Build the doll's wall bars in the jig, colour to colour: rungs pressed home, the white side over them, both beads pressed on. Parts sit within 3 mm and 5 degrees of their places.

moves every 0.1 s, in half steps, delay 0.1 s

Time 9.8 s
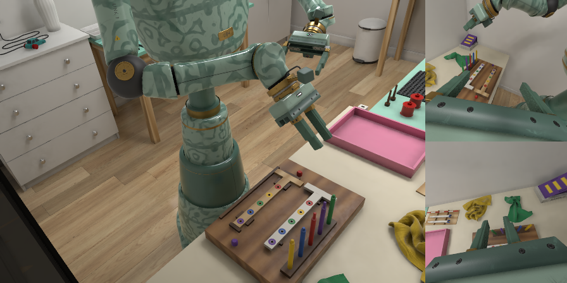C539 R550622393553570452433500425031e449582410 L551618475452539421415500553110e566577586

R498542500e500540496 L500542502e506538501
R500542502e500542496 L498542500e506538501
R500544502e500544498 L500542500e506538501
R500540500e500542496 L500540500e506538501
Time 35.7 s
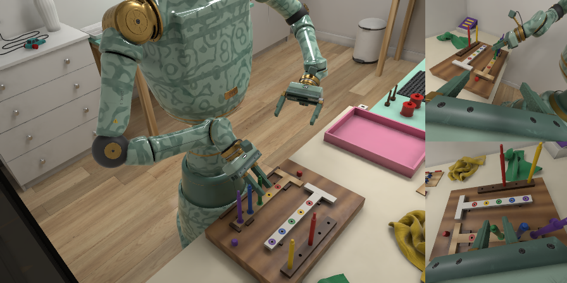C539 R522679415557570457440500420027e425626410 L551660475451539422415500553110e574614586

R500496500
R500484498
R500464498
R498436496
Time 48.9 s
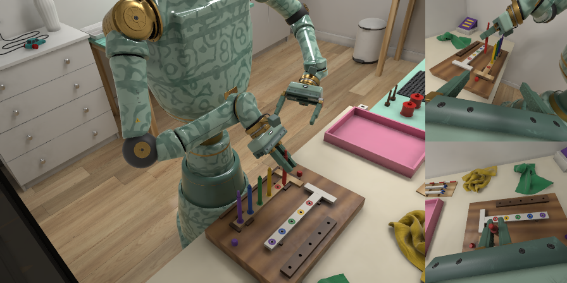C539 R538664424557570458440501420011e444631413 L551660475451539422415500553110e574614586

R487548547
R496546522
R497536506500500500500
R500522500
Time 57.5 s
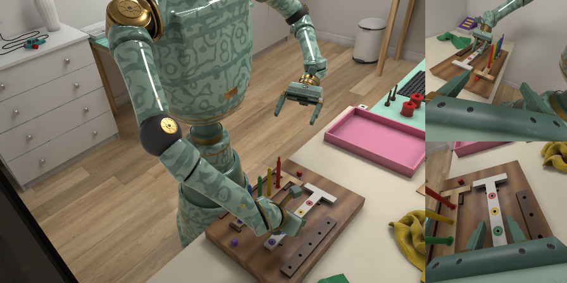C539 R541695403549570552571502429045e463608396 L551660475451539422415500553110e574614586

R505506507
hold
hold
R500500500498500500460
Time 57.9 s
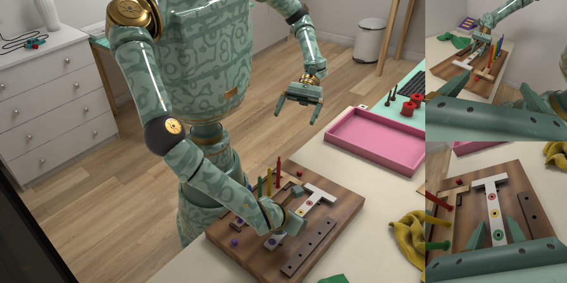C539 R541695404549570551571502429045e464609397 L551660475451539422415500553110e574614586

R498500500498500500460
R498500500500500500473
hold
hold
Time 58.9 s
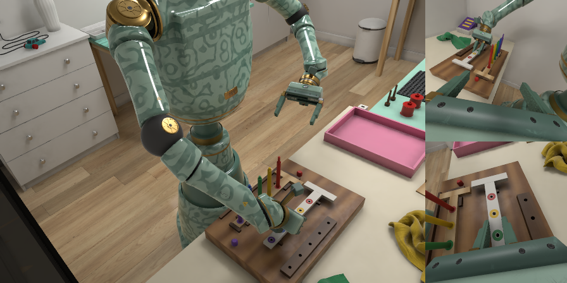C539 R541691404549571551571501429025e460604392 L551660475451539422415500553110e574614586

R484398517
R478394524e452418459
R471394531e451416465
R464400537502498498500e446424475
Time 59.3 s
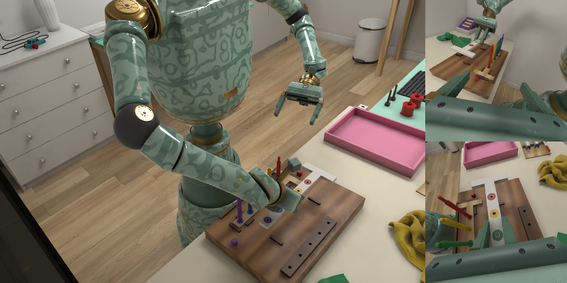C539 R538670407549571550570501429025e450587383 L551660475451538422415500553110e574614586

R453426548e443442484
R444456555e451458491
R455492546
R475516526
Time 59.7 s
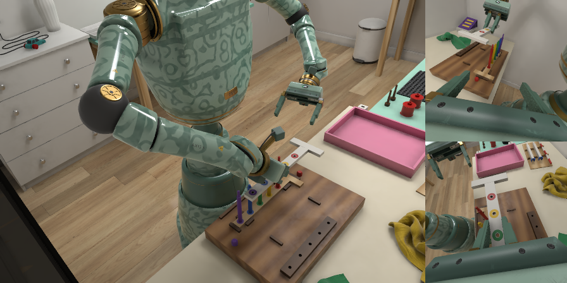C539 R528657417550570551571501429025e440578381 L551660475451539422415500553110e574614586

R491522511
R498514502
R500508500
R500504500
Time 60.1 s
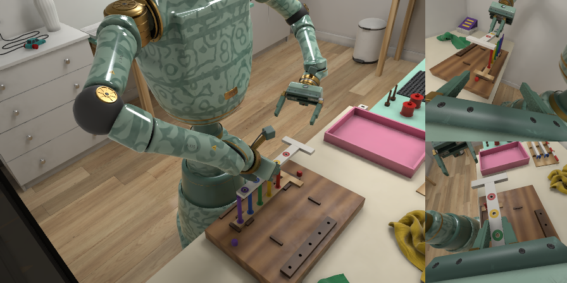C539 R526661419549570551571502430025e440580381 L551660475451539422415500553110e574614586

hold
R500500500
hold
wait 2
R486502517
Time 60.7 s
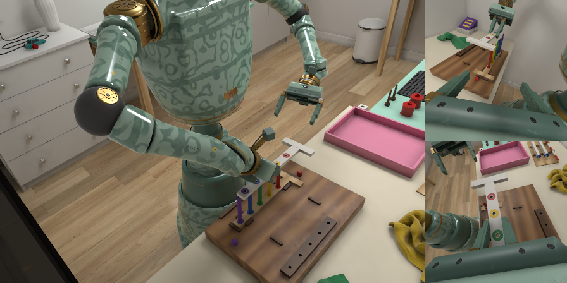C539 R526661419549570551571501430025e440580381 L551660475451539422415500553110e574614586

R475504530
R475506526
R487504513500500502500
R495506506
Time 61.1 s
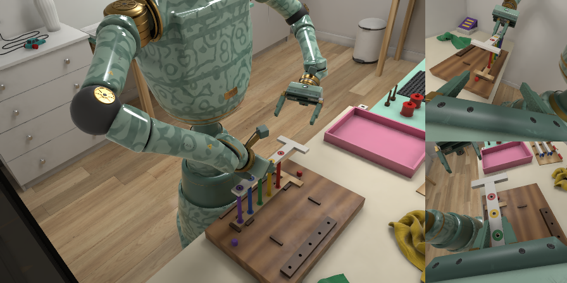C539 R522662423549570551571501429025e438580381 L551660475451539422415500553110e574614586

R500506502
R500508502
R500508500
hold
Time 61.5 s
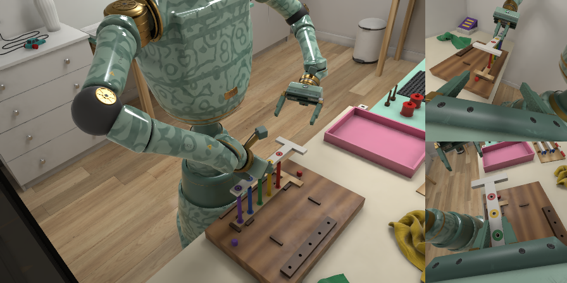C539 R522664423549571551571502430025e439580381 L551660475451539422415500553110e574614586

hold
hold
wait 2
R500500500
R500504500
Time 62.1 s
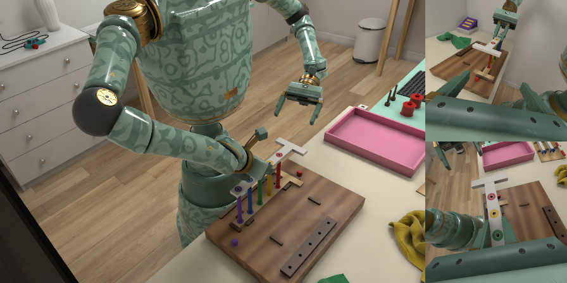C539 R522664423549571551571502430025e439581382 L551660475451539422415500553110e574614586

R500508500500500498500
R498508500
R498508500
R500508500
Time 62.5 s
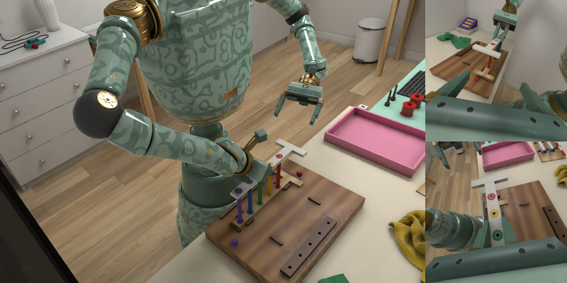C539 R522666423549570551571501430025e439582382 L551660475451539422415500553110e574614586

R500506500
R500506500
R500506500
R500506500
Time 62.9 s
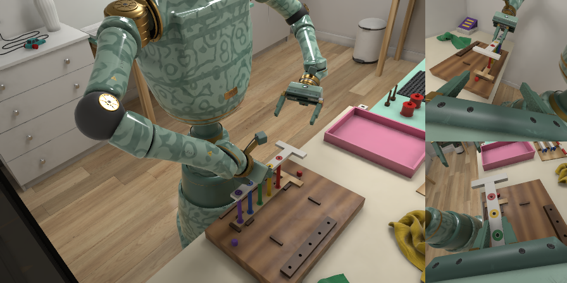C539 R522668423549570551571501430025e439584382 L551660475451539422415500553110e574614586

R498508500
R498508502
R500508500
hold
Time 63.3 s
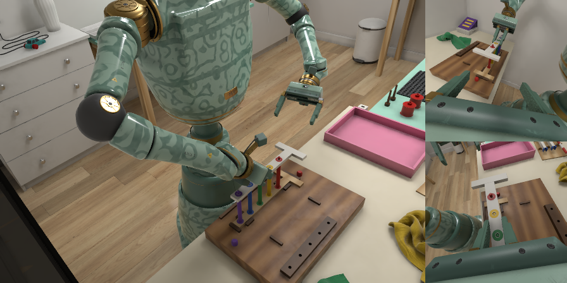C539 R522669423549570551571501430025e439584382 L551660475451539422415500553110e574614586

R500500500
hold
hold
hold
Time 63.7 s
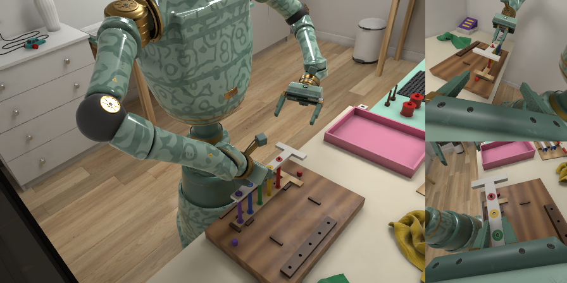C539 R522669423549570551571501430025e439584382 L551660475451539422415500553110e574614586

hold
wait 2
R498500500498500500517
hold
hold
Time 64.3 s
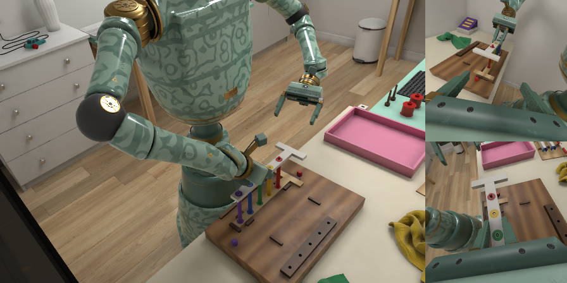C539 R522669423549571551571501429042e439584382 L551660475451539422415500553110e574614586

hold
R500496502
R500484502
R498468500
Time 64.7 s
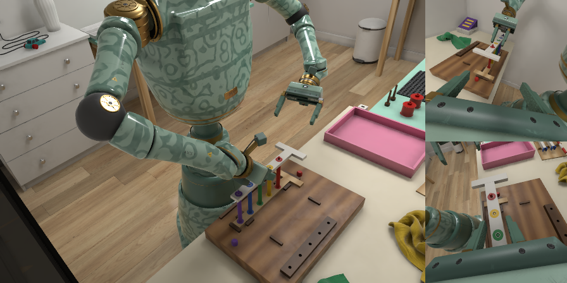C539 R522668423549571550571501429042e439583382 L551660475451539422415500553110e574614586

R493446489500502500500
R482436476500504500500
R461454452500506500500
R443480428500510502500
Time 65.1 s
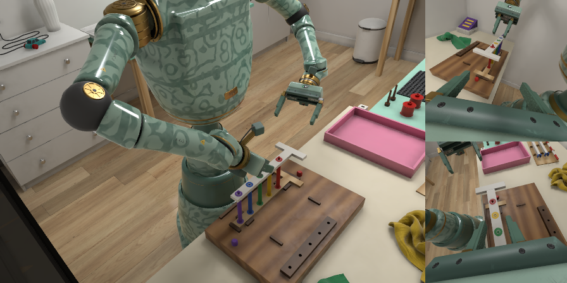C539 R518657418551571549569501428042e431576382 L551660475451538422415500553110e574614586

R432496415500512502500
R432500415500512502500
R432502415500512500500
R434504415500512500500
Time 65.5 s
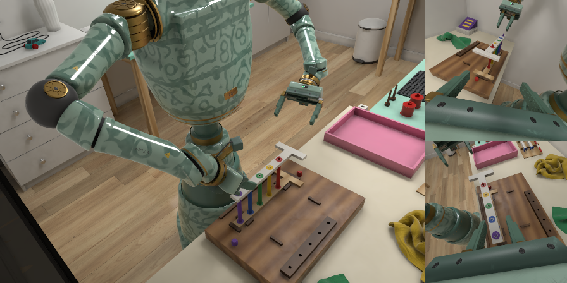C539 R504656400554571544562501422042e415576385 L551660475451539422415500553110e574614586

R434518417500512502500e462496514
R439534424500514502496
R456562441500512502500
R471586463500510502497
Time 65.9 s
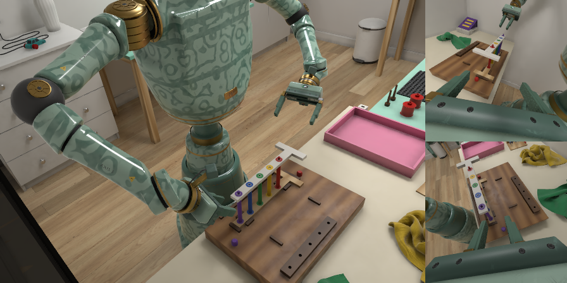C539 R492663385558572539555501416038e410577388 L551660475451539422415500553110e574614586

R489594485498508502500
R500590498498508502500
R504568504
R502544502
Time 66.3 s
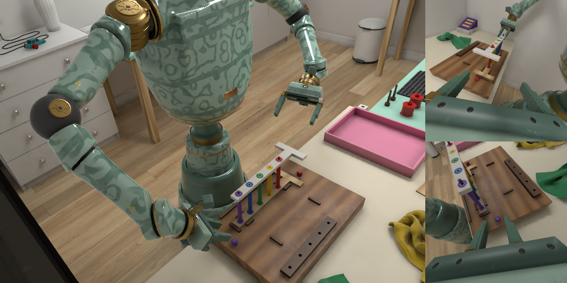C539 R491681383559572536551502414035e416587387 L551660475451539422415500553110e574614586

R502522502
R502510502500502500500
hold
hold
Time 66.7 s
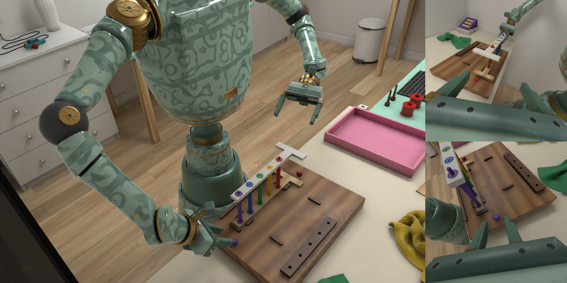C539 R491684383559572535550501413035e417590388 L551660475451539422415500553110e574614586

hold
R506510505
R513522509
R523536516500500498500
R528542519
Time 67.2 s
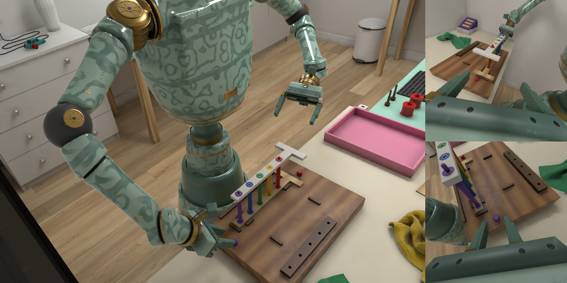C539 R494688385560572536550501413035e420593388 L551660475451539422415500553110e574614586

R525540516
R519528512
R511518507
R506508503
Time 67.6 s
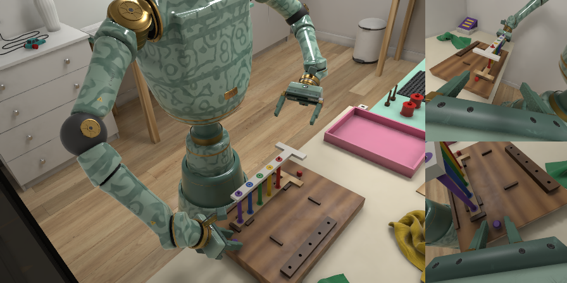C539 R498695388560572536550501413035e425599389 L551660475451539422415500553110e574614586

hold
hold
R500498502500502500465
hold
R500500500500500500500
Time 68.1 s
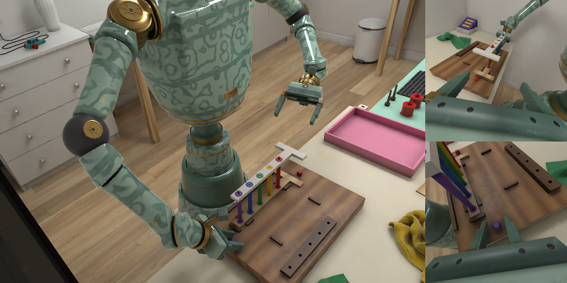C539 R498695388560572535549501413017e425599389 L551660475451539422415500553110e574614586

hold
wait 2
R500496500
R498484500
R496468498
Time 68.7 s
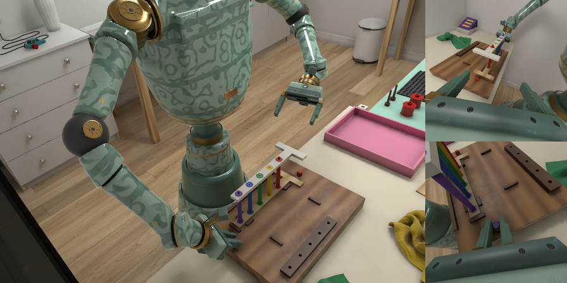C539 R498695388560572535549501413016e424598389 L551660475451539422415500553110e574614586

R495442493e479452488
R495418493e473436485
R494402495
R496396500
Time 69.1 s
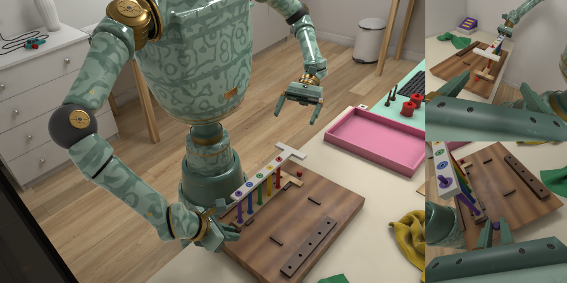C539 R497682386560572535549501413016e418586386 L551660475451539422415500553110e574614586

R500392502
R503394508
R513408535
R522430560
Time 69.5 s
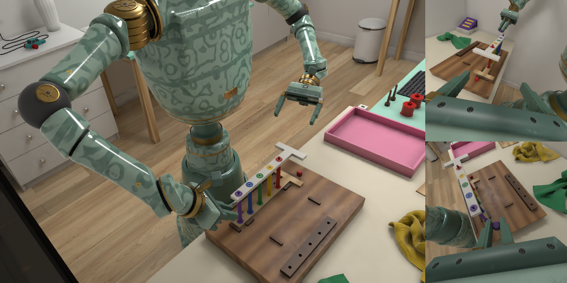C539 R497660387560572535549501413016e410574387 L551660475451539422415500553110e574614586

R529464577500500498500
R528494579
R521518556502500498500
R510528525
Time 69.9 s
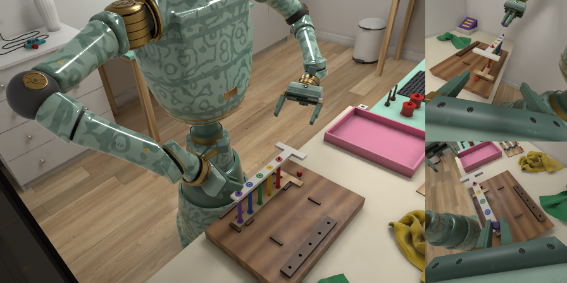C539 R503654403560572535549501413016e411573387 L551660475451539422415500553110e574614586

R503524506
R500514500
R498508500
hold
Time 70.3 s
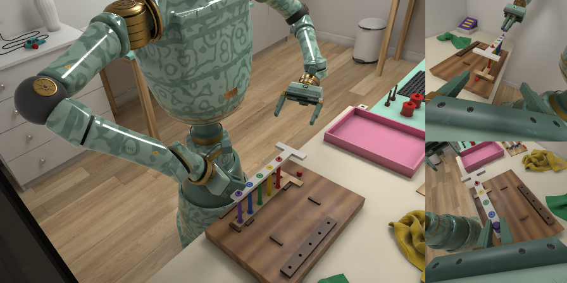C539 R503659404560571535549501413016e413575386 L551660475451539422415500553110e574614586

R500502500
hold
hold
hold
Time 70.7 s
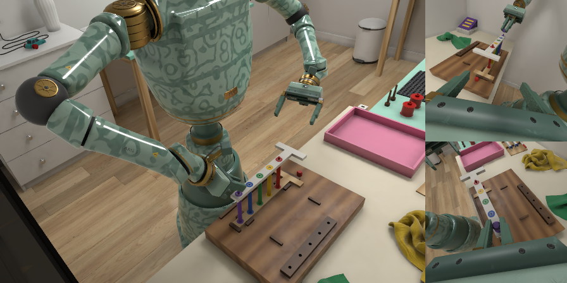C539 R503659404560572535549501413016e413575386 L551660475451539422415500553110e574614586

hold
R498506500
R498512500
R498512500
R500508500
R500508502
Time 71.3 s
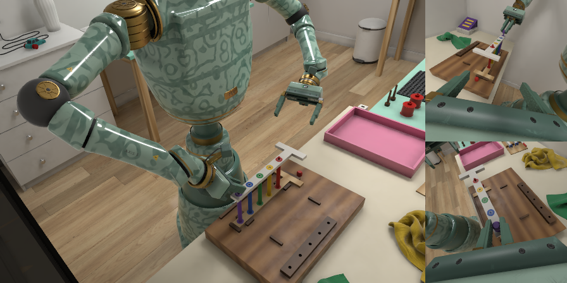C539 R503661404560571535549501413016e414576386 L551660475451539422415500553110e574614586

R500510502
R500512500
R498514500
R498518500
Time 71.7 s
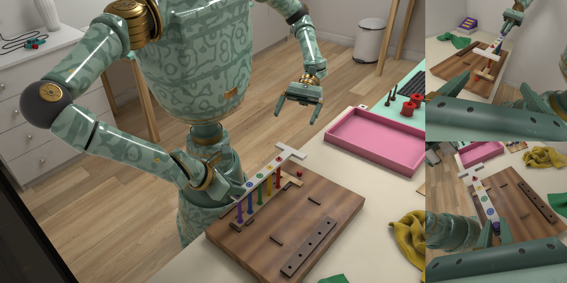C539 R503664404560572535549501413016e414578386 L551660475451539422415500553110e574614586

R498522500
hold
R498520500
R498520500
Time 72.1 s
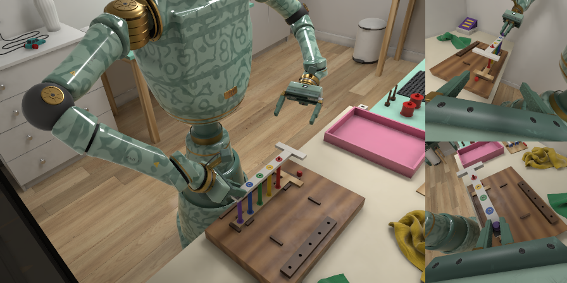C539 R503665404562570535549501413016e414579386 L551660475451538421415500553110e574614586

hold
hold
R496510500
R498502500500500504514
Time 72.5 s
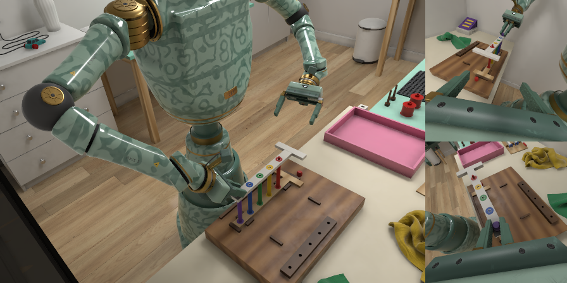C539 R503665404561571535549501413016e414579386 L551660475451538421415500553110e574614586

hold
R500500502
hold
R500498502 L500500500500500500493
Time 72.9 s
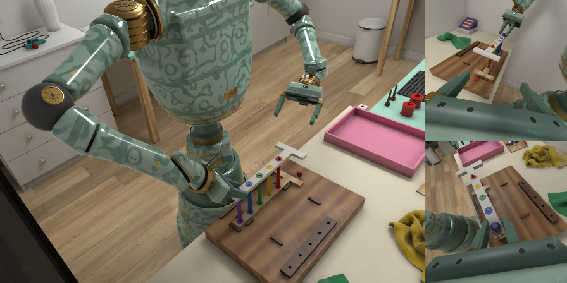C539 R503665404560571535549501413030e414578386 L551660475451539422415500553110e574614586

R500484500 L503508490504502496500
R499470494 L504518478509504495476
R491464467500504498500 L508532463513508489500
R482470438502508496500 L511546449519512486476
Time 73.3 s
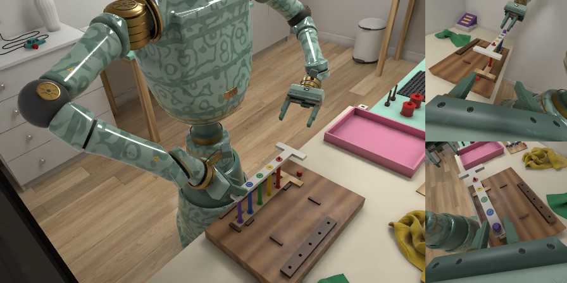C539 R503660402561571535548501412030e412576387 L552664470451545425417500555084e577616580

R474488413505512494500 L514556437524516482500
R472504401505514492500 L517562433526516480481
R470512399503514492500 L516558435526516480500
R473510407503514492500 L516550443524514482493
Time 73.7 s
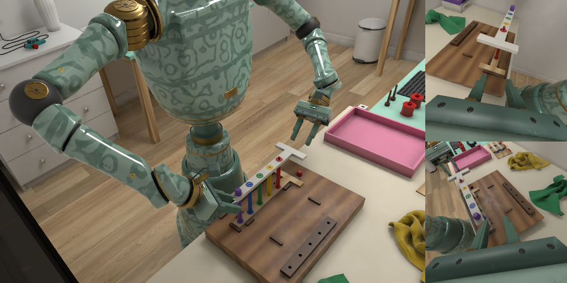C539 R497659382567567531540502408030e407578389 L555676457449563441424500565041e581622559

R481508432503510494500 L512536459517510486500
R488506459500506496500 L507524475509506491500
R494504479500504500500 L503512488505502494500
R497500492
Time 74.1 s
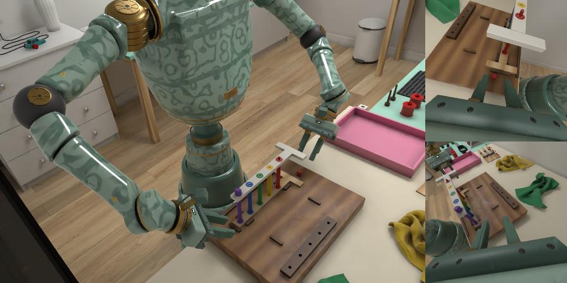C539 R494661372571565528535502406030e408580389 L556682450451571449428500569034e581624548

R498500498500502500500 L502500500
L500500500500500500500
hold
hold
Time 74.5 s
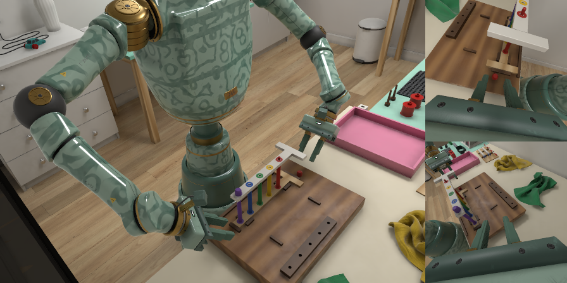C539 R494661371571565527534502406030e408580389 L557682450452571449428500569034e582624548

hold
L494510495
L489524491
L482538482
L478544478500502500500
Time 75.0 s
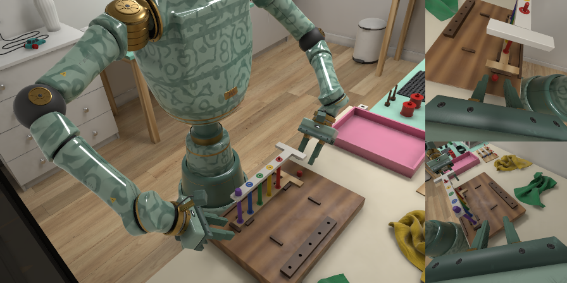C539 R494661371571565527534502406030e408580389 L555687448452571449428500569034e579626545

L478540480
L483530486
R500498500 L489516491
L494508495
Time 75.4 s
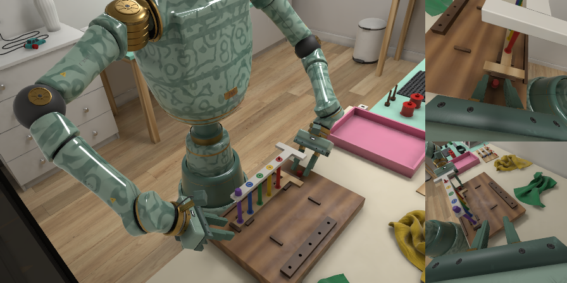C539 R494661371571565527534502406030e408580389 L551694445451571450428500570034e575629540

hold
hold
L500498502500498500466
hold
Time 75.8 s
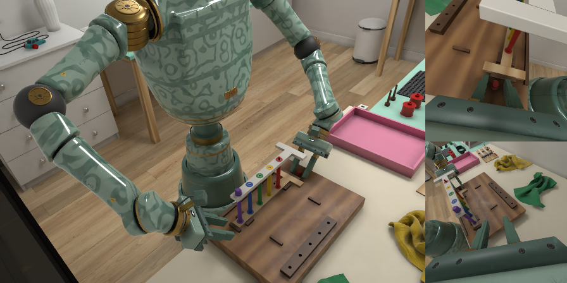C539 R494661371571565527534502406030e408580389 L551694444451571450428500569029e575629540

L500500500500500500500
hold
hold
hold
